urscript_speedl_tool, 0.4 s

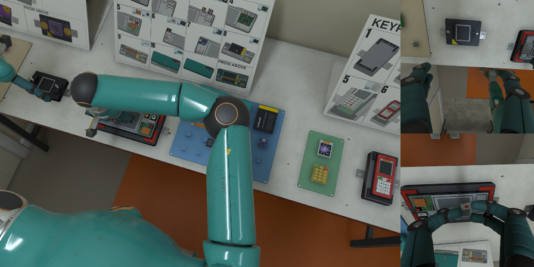R -250 895 359, -3 99 13, -96 -6 27, 12, tips 0 -17 130, 12 14 132, -12 11 130. L -473 804 399, 1 100 0, 96 -1 -29, 126, tips 0 75 145, 12 -74 147, -12 -74 147. Base. Camera 1794, -1 94 33, 100 1 0

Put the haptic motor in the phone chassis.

speedl(in_tool([0.003, 0.062, 0.031, 0.03, -0.05, 0.40]), a=5) # right
rq_move(255) # right
set_thumb([0.000, 0.000, 0.000]) # right
set_index([0.000, 0.000, 0.000]) # right
set_middle([0.000, 0.000, 0.000]) # right
speedl(in_tool([0.000, 0.000, 0.000, 0.00, 0.00, 0.00]), a=5) # left
rq_move(0) # left
set_thumb([0.000, 0.000, 0.000]) # left
set_index([0.000, 0.000, 0.000]) # left
set_middle([0.000, 0.000, 0.000]) # left
set_base([0.000, 0.000, 0.000])
